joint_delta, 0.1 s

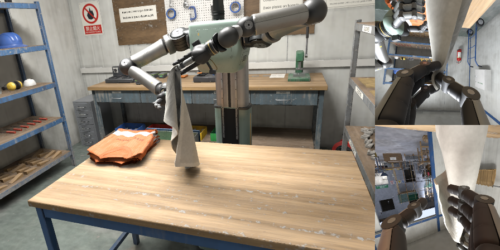R joints 58 55 -112 129 49 -29 -46, 531 -71 1098, 84 53 -13, -53 85 0, 36, tips 0 -28 145, 23 26 147, 0 26 147, -23 26 147. L joints 117 53 -115 112 -16 25 2, 563 33 1279, 19 -87 -46, 98 21 0, 0, tips 0 4 142, 23 -3 144, 0 -13 147, -23 -1 144. Torso joints 848. Base. Camera 1579 657 1449, -81 -48 -33, -49 87 -8

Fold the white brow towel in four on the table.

R500500500500500500500499t500499500i500500500m500501500r500500500 Lt500490495i500501500m500513495r500500500 B500500500
